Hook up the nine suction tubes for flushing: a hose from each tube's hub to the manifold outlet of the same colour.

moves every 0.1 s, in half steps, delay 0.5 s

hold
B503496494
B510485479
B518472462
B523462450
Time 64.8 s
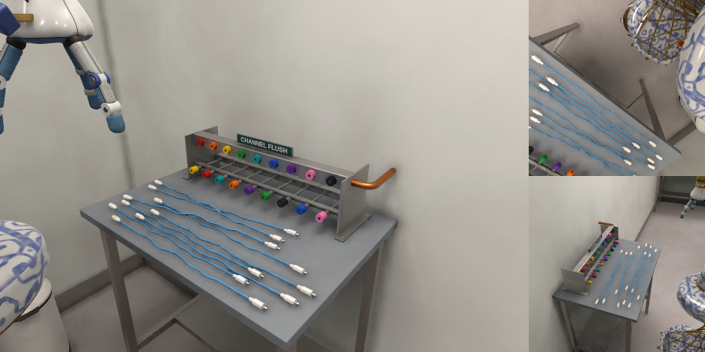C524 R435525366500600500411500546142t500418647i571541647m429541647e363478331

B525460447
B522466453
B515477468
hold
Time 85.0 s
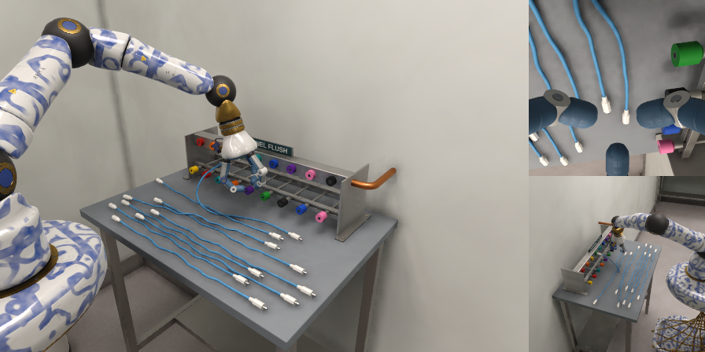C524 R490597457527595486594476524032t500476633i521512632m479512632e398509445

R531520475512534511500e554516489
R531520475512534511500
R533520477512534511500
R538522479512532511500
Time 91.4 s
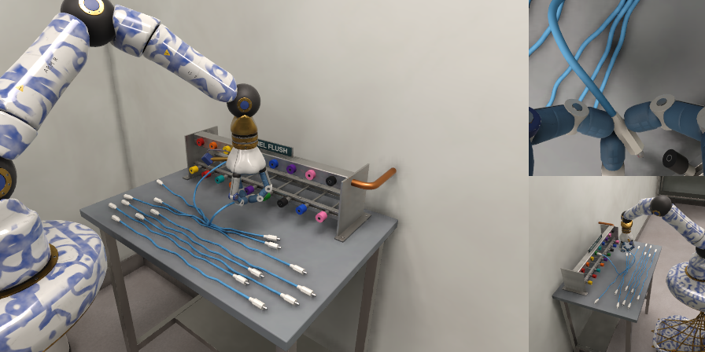C524 R486603448501600502549498587009t500489631i514507633m489503631e418497431

R521516540
R513508522502498500500
hold
R500498500
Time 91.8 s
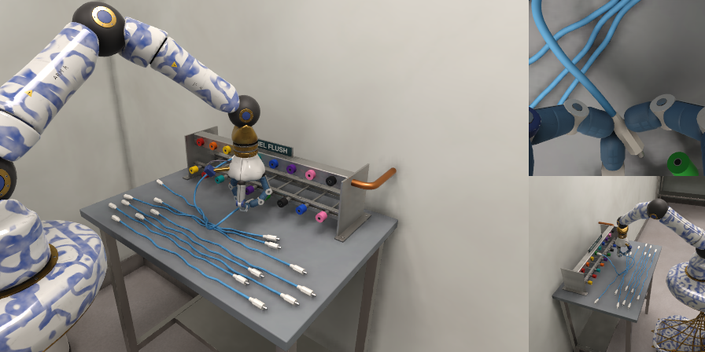C524 R487610456502600502523497597009t500489631i514507633m490503631e420502434

hold
hold
hold
R503500505500500498500
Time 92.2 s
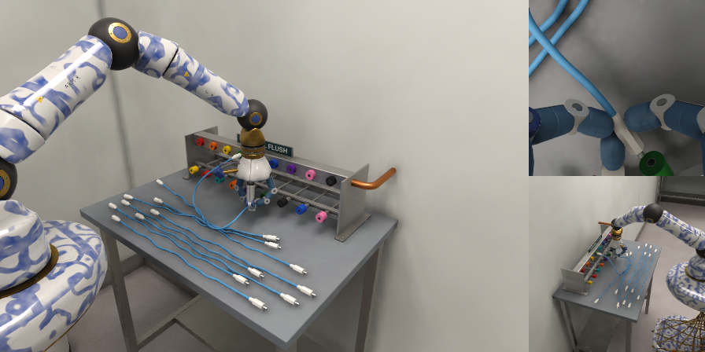C524 R490613463501600502516498599009t500489631i514507633m490503631e425509436

R504502509
R506504510
R506502510500500498500
R504502507
R504500507
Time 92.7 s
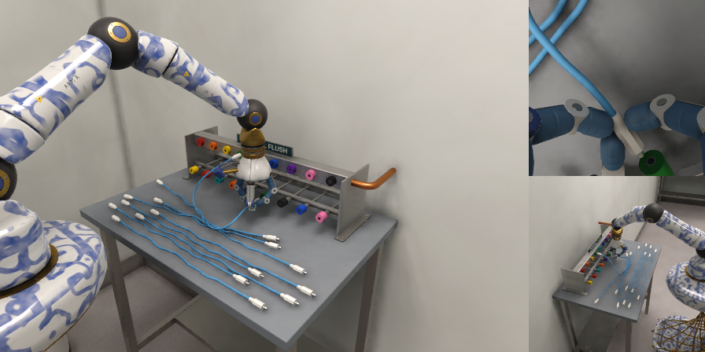C524 R490613463501600503516497599009t500489631i514507633m490503631e425508436

R505498505
R505496505
Rm507500497
hold
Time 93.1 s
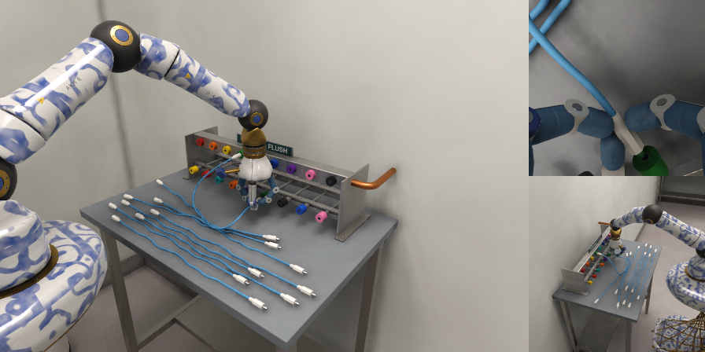C524 R492614465503600503516497599009t500489631i514507633m490503631e425510437

hold
R500498506t500507496i484493489m512497492
R501498511t500512492i477490482m518494486
R505498514t500513491i476489480m519494484
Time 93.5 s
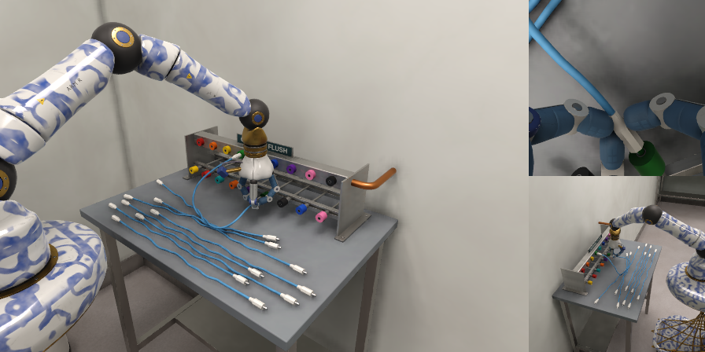C524 R492613466503600503516497599009t500489631i515506633m490502630e425511437

R509498515t500513491
R512498517i476490481
R514498520
R512498517m518496485
R507498512
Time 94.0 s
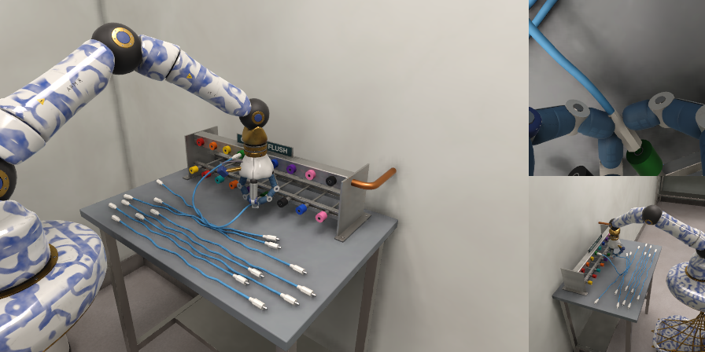C524 R492613466503600503516497599007t500490630i515505633m491500630e426511437

hold
hold
R502498507t500512493i478493485m515498488
R500498502t500510494i481494488m513500491
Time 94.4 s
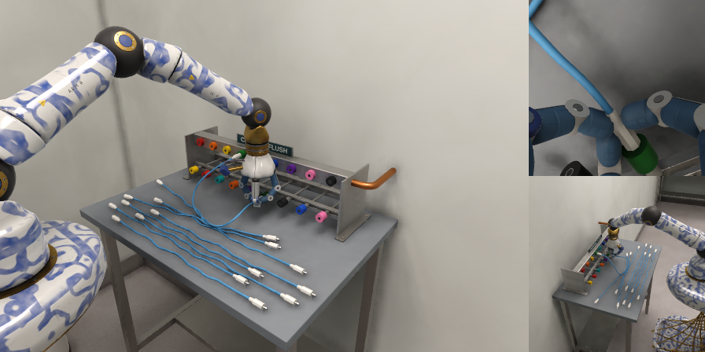C524 R494613468503600503516497599007t500489630i515504632m492498630e427513438

R496498499t500508496i483495490m511500493
R493500496i484495491m510501494
Rt500506497i485495491m510500494
R496500499i486495492m509500495
R496500499t500505497
